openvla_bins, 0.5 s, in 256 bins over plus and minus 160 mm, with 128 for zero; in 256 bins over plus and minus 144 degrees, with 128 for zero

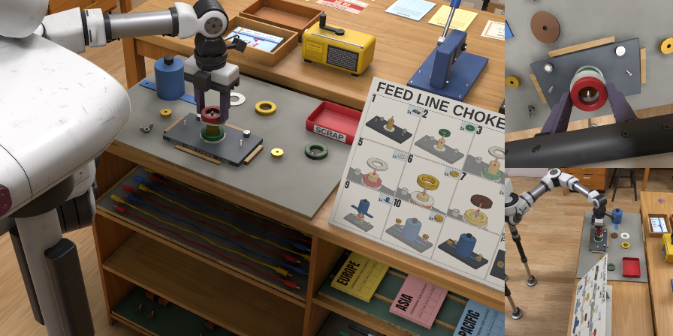R -88 -125 1498, -1 78 62, 86 32 -39, 51. Base. Camera 929, 2 -78 -62

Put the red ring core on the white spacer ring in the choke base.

128 131 130 128 128 128 89 128 128 128
